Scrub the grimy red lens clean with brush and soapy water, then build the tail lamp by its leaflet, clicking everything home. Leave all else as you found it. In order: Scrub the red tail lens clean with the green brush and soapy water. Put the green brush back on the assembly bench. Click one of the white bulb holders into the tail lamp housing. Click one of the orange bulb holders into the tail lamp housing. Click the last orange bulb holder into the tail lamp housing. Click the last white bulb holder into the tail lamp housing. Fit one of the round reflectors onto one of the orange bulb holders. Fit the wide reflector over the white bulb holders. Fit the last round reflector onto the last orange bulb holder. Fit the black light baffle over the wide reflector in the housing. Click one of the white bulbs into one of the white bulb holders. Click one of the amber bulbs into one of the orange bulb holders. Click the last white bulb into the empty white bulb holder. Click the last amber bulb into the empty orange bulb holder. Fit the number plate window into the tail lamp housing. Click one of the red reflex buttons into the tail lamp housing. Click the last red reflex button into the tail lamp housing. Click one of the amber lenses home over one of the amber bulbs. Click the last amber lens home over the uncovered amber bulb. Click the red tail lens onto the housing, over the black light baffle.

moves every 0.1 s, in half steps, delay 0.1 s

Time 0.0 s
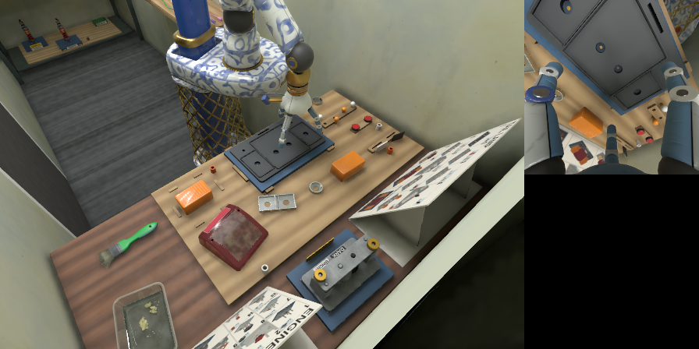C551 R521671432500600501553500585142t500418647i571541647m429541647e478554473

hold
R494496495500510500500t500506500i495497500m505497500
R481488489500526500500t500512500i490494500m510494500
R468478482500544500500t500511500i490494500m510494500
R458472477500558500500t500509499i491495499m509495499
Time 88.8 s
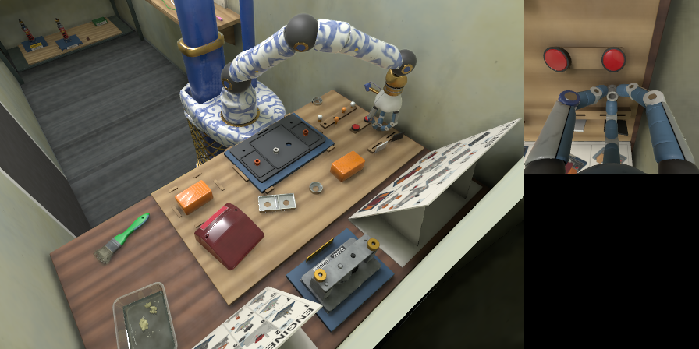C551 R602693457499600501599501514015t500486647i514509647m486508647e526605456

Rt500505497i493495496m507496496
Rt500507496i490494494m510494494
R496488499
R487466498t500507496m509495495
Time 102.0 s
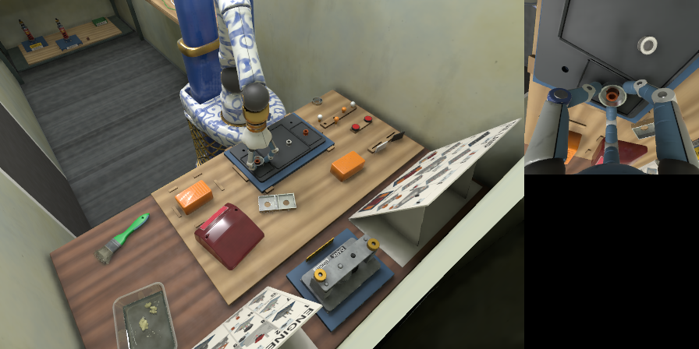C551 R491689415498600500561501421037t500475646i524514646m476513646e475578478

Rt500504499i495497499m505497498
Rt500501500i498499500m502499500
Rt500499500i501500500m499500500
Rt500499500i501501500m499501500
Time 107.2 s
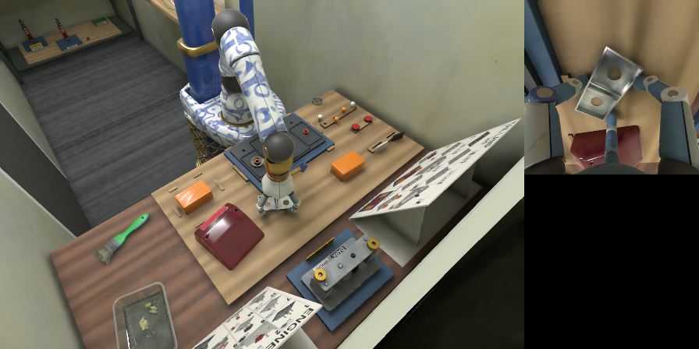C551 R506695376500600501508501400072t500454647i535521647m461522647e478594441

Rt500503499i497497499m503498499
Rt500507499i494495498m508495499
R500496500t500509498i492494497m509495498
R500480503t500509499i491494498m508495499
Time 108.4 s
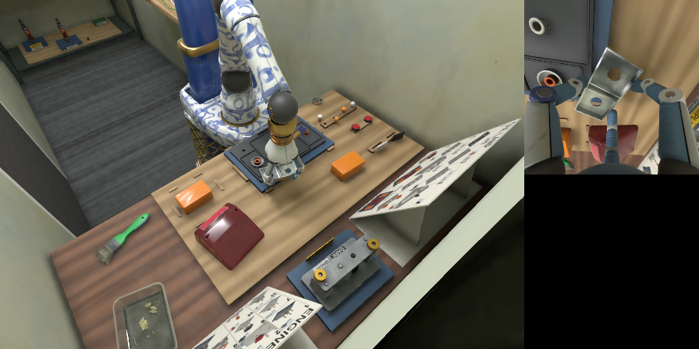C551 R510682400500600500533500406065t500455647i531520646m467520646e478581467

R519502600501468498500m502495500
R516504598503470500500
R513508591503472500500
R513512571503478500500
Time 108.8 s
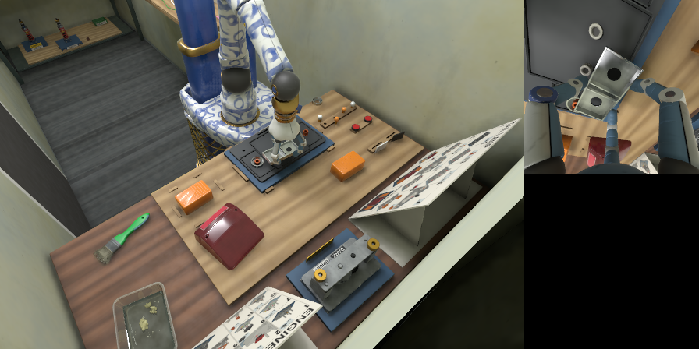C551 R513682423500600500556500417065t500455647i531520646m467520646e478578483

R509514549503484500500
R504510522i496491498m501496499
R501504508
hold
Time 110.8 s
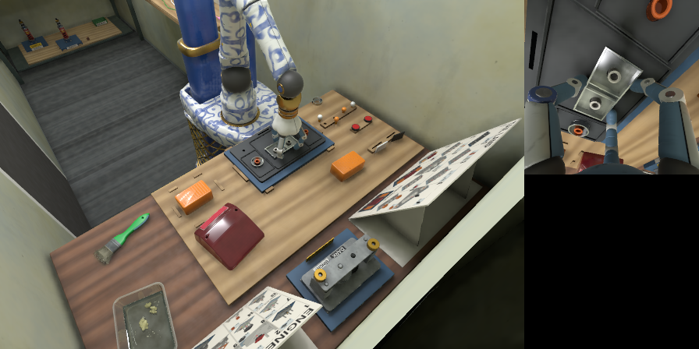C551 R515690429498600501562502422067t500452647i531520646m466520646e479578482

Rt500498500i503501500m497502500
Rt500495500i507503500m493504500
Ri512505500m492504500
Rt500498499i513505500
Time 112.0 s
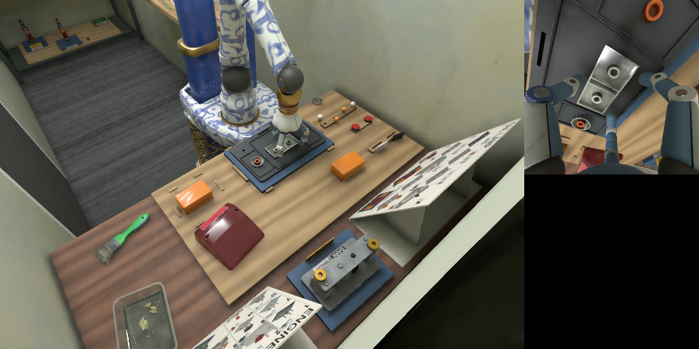C551 R515686429498600501562502422084t500450647i544525646m457524646e479578485

R510488520500492500500t500503500i497499501m503499501
R524478545500482500500t500508500i493496501m507496501
R540482571500472500500t500512500i490494500m510494500
R551494586501464498500t500512500i490494500m510494500
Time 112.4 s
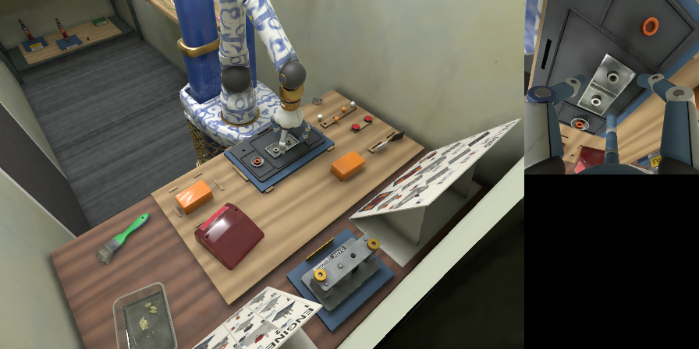C551 R518683435498600500569502427075t500455647i540523647m461522647e478577492

R561498593501458498500t500502499i497498499m503498499
R564500596501454498500t500506498i493496498m508496498
R561500596503454500500t500503500i496498500m503499500
R556500597504454498500t500504500i497498500m503498500e498502523
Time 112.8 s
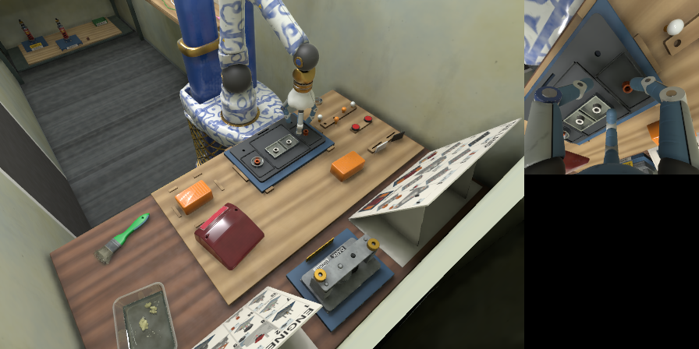C551 R532683457498600500589502455054t500465646i531518646m471517646e477578499

R551498601502454497500t500499501i500500501m499500501
R547500606501454498500t500501500i498499500m502498500
R545500604503456500500t500500501i500500501m499500500
R547500603504458498500
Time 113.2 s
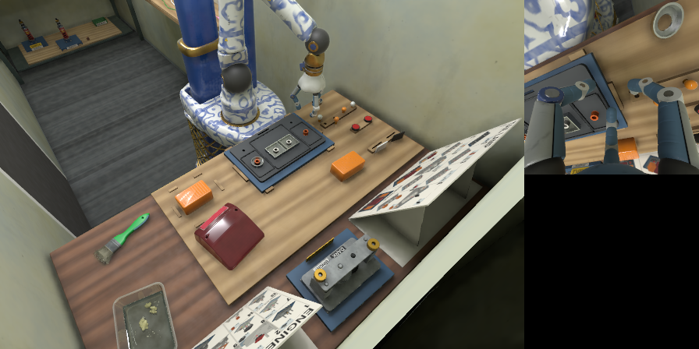C551 R541683479498600499599502486052t500466646i529517646m471516646e477578502

R549508600504460498500m499501500
R548518591503464500500
R536532563503476500500
R520540534503488500500t500500499
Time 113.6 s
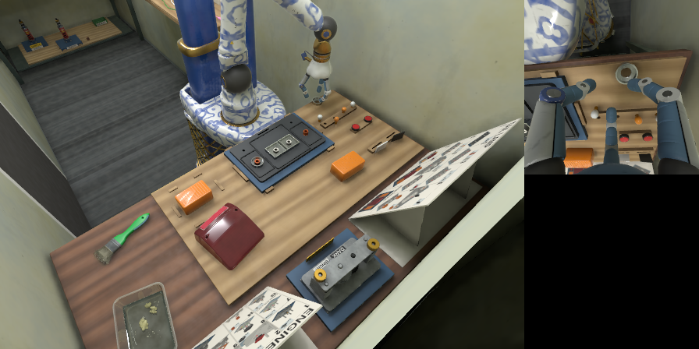C551 R550686497498600499599502511053t500466647i530518647m470517646e484578489

R508528513
R502512504501498498500
hold
hold
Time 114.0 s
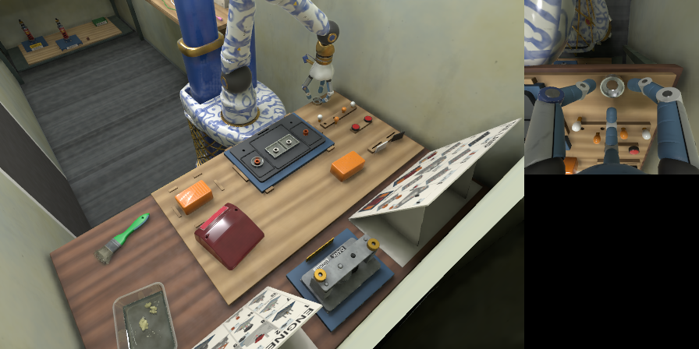C551 R551690498498600500599502513053t500466646i530518647m470517646e488579484

R503520500
R503536500501500498500
R502530501
hold
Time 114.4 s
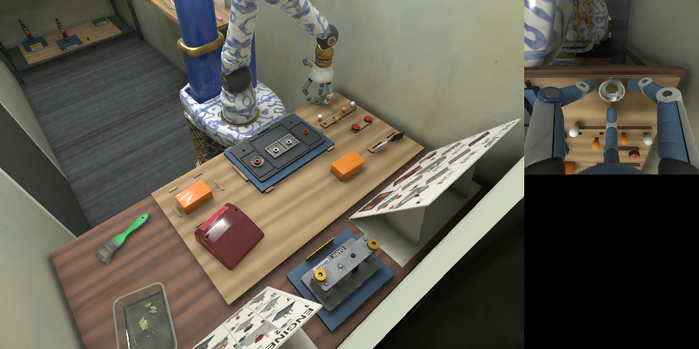C551 R551695498499600500599501513053t500466646i530518647m470517646e492580479

hold
hold
Rt500504500i495497499m504498500
hold
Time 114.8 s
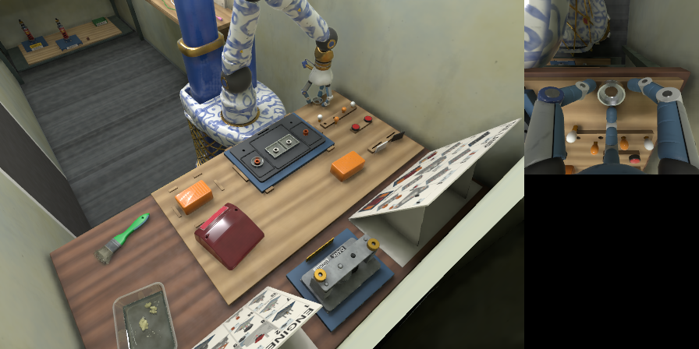C551 R551695498499600500599501513053t500466646i530517647m470517646e492580479

Rt500504500i495497499m504498500
Rt500504500i496498500m504498500
Rt500504500i496498500m504498500
Rt500504500i497498500m504498500
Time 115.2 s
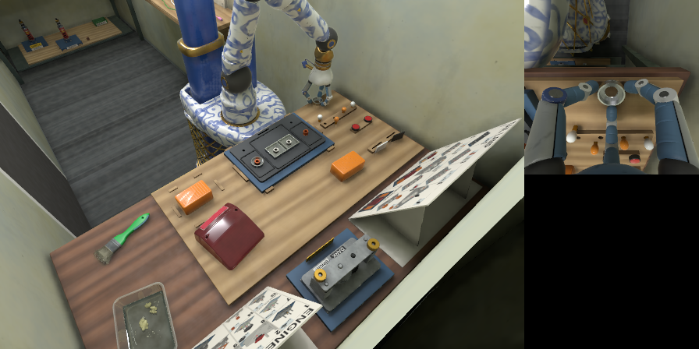C551 R551695498499600500599501513040t500472646i524514646m476514646e492580479

Rt500499500i501500500m504498500
Rt500501499i497498499m502498499
Rt500505498i493496497m506496497
Rm504497498
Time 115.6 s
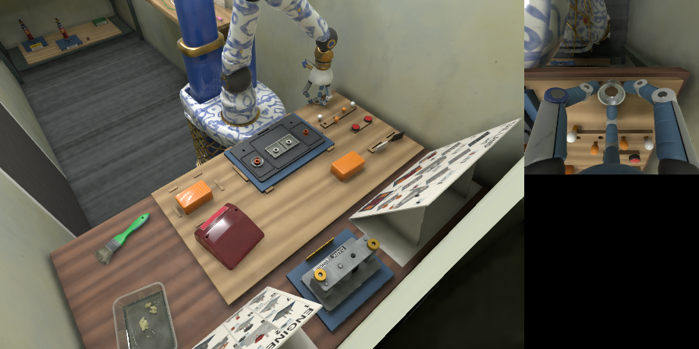C551 R551695498499600500599501513039t500472646i524514646m477513646e492580479

R500488497m505497498
R499468494
R494452481i494496498
R484444457
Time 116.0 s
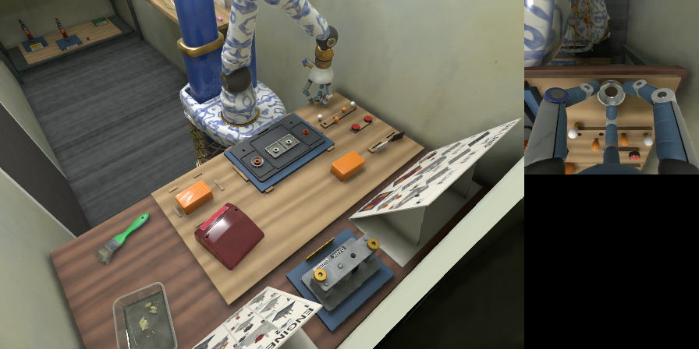C551 R551691498499600500599501513038t500472646i523513646m477513646e487578485

R475450435
R470464419
R470480409
R468490405
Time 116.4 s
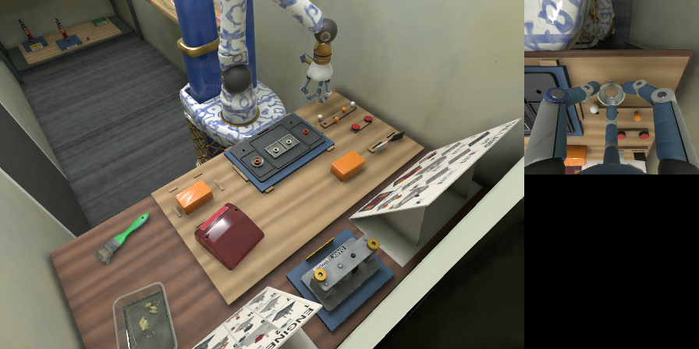C551 R546682483500600501599500513038t500472646i523513646m477513646e478578500

R466498404
R466502404
R466504407
R467506409
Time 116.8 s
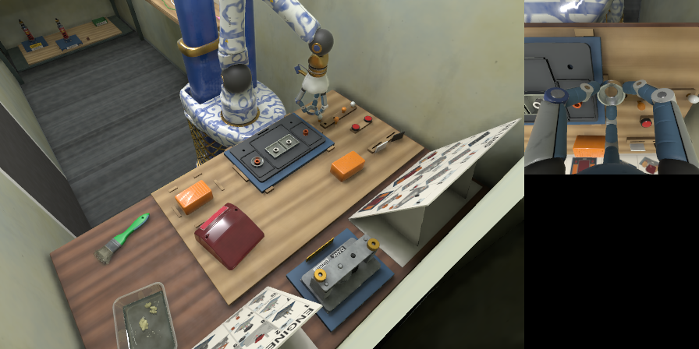C551 R539681461500600502599500513038t500472646i523513646m477513646e479578496

R472512423
R481516442
R489514465
hold
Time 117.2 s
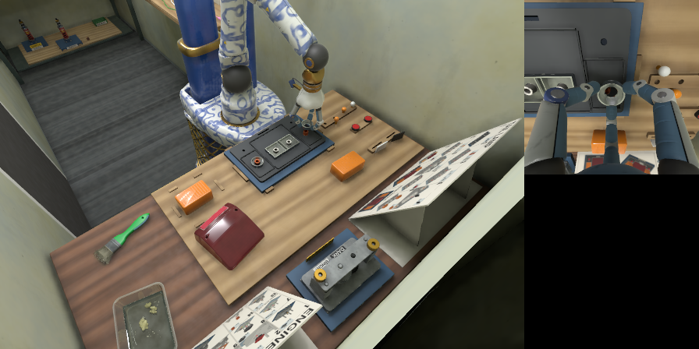C551 R534684448500600502599500513038t500472646i523513646m477513646e480577489

hold
hold
hold
R500508500
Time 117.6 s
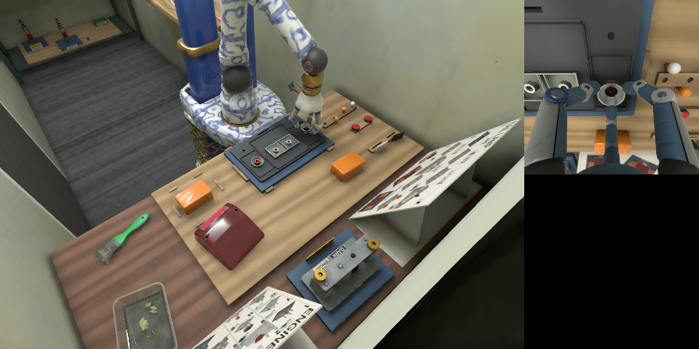C551 R534684448500600501599500513038t500472646i523513646m477513646e480577489

R500514500
R500516500
R499516502
R499516502i495495498
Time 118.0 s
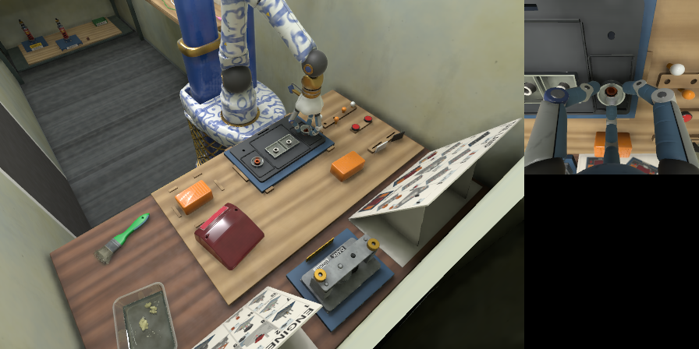C551 R534687448500600501599500513038t500472646i523513646m477513646e481578486

R500514500
R500508500
hold
hold
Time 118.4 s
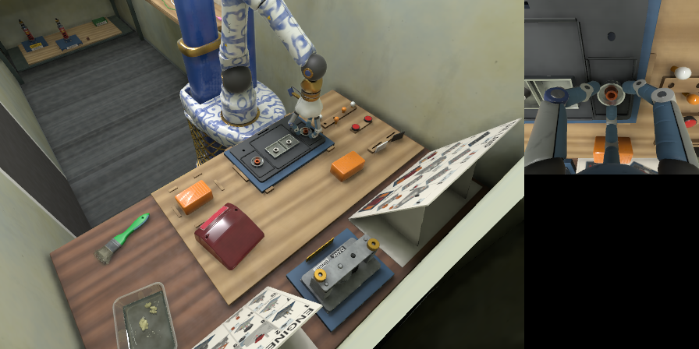C551 R534689448499600501599500513038t500472646i523513646m477513646e481578485

Rt500504499i496497499m504498499
Rt500501500i499499500m501499500
Rt500499500i501500500m499500500
Rt500499500i501501500m499501500
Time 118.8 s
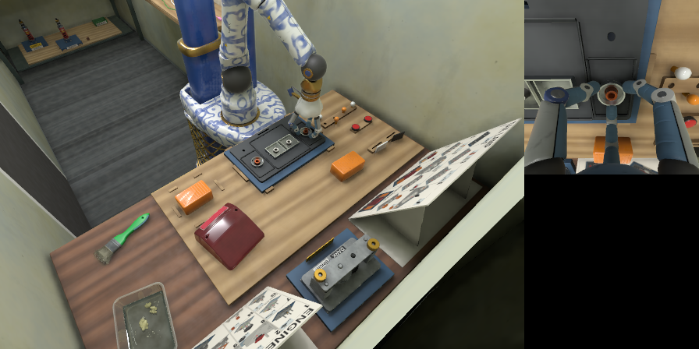C551 R534689448499600501599500513039t500472646i524513646m477513646e481578485

Rt500498500i502501500m498501500
hold
Rt500498500
R500500500
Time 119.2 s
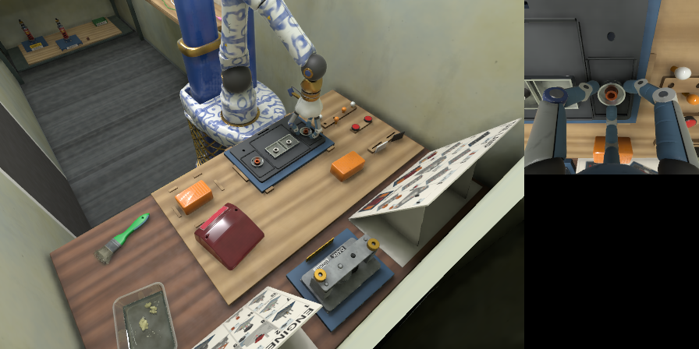C551 R534689448500600501599500513042t500471646i525514646m475514646e481578485

R500498500t500498500
R500486500t500498500
R500476500t500498500
R500482500t500500501i501501500m498501500
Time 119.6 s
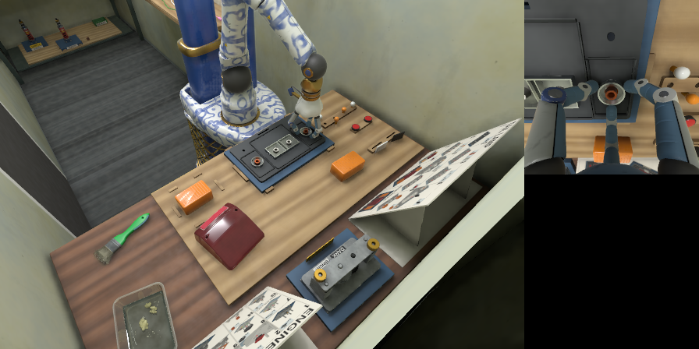C551 R534688448500600501599500513044t500469646i526514646m475514646e481578487

R500494500
hold
Ri501501500
R503498500502498501500t500503500i498499500m502499500
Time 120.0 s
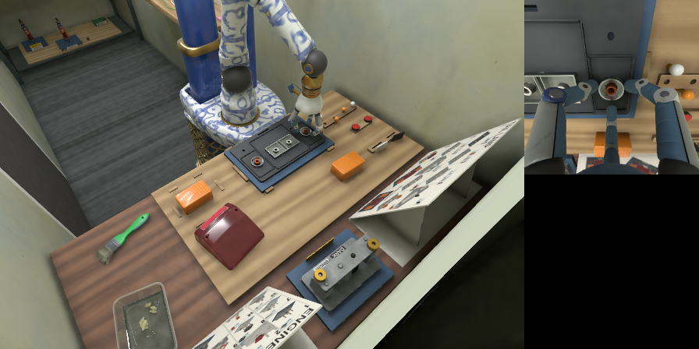C551 R534686448500600501599500513046t500469647i527515646m473515646e480578488

R518486498502488501500t500506500i493496500m507496500
R540476497500474500500i491495500m509495500
R567480496498458499500t500506500i496498500m504498500
R586490493500446500500t500506500i496498500m504498500
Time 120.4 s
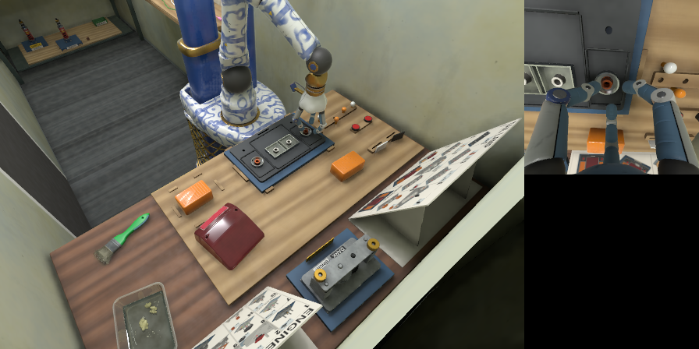C551 R540683448499600501597501526033t500475647i521511647m480512647e482578482

R596498493500438500500t500505498i496498498m504498498
R598500494500436500500t500502500i498499500m502499500e547530408
R600500495498438499500t500503499i497499499m503498499
R599500493500438497500t500505499i494497498m505497498
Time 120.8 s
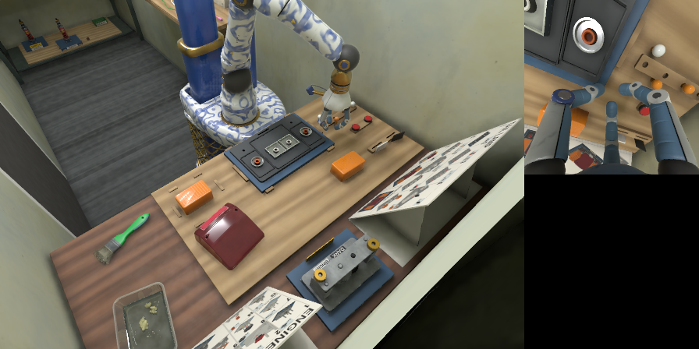C551 R563682447498600501572501570024t500480646i517510646m483510646e493584463

R598500494500438497500t500500501i500500501m500500501
R598500494500436497500t500498501m498501501
R598500494498436499500
R598500494498436499500
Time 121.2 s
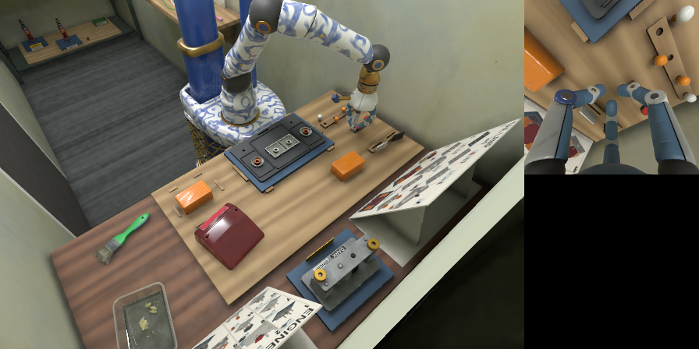C551 R584682445498600500533501594023t500480647i517510647m483510646e508595451

R600502495501438498500
R598502494501438498500
R595504495500438497500
R590506496498442496500
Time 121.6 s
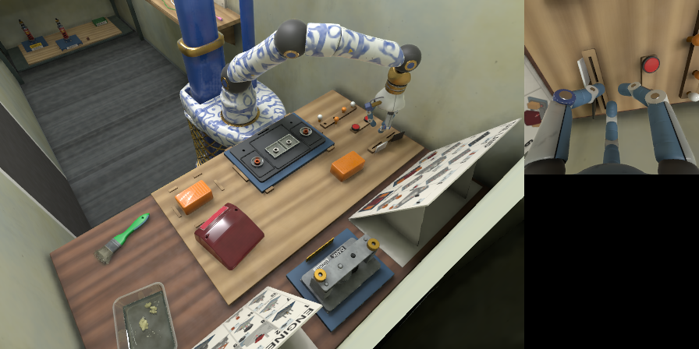C551 R602682445497600501493499600024t500480647i517510647m482510646e525610448

R572512496498454499500
R551514498498466499500
R528510498500482497500
hold
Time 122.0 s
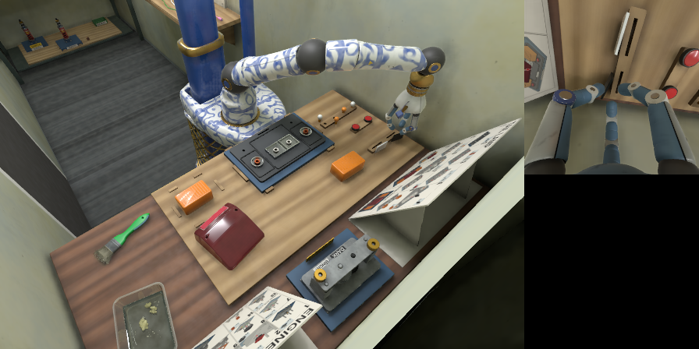C551 R616685444498600500462499593024t500480647i517510647m482510646e536621450

hold
R498498499498500499500
hold
hold
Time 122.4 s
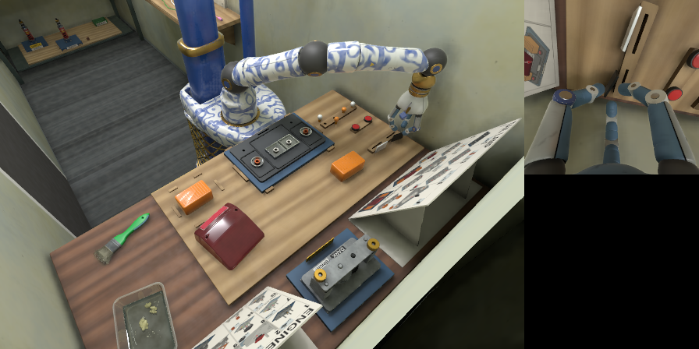C551 R616685444499600500462500593024t500480647i517510647m482510646e536621450

R494514501
R492528501
R494532501
R497526500502500501500
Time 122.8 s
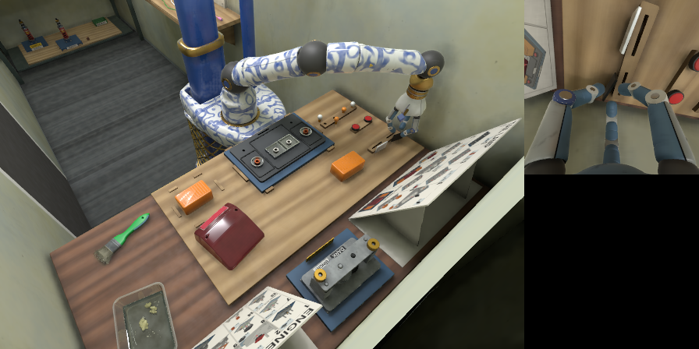C551 R615689444499600499462500593024t500480647i517510647m482510646e535621449

R500516500
hold
hold
hold
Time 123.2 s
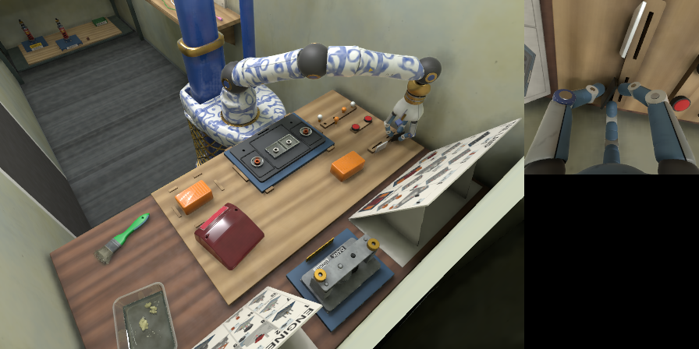C551 R615692444498600500462499593024t500480647i517510647m482510646e535622448

R504498501498498499500
R506498502500496497500
hold
R502498501
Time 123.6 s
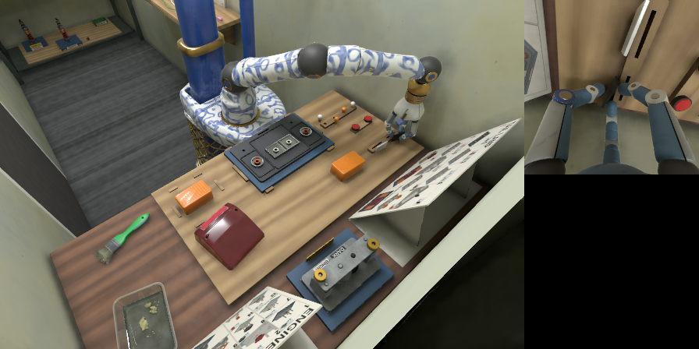C551 R616692444499600500461500592024t500480647i517510647m482510646e535622449

hold
hold
Rt500503500i497498500m502499500
Rt500506500i495497500m504498500
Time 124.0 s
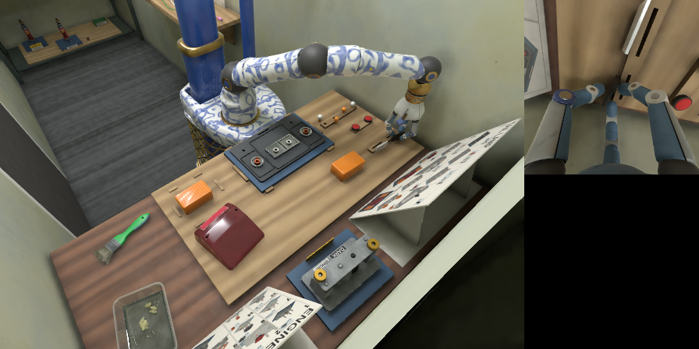C551 R616692445500600500461500592024t500480647i517510647m482510646e535622449

hold
Rt500506500i495497500m504498500
Rt500506500i495497500m504498500
Rt500505500i495497500m504497500
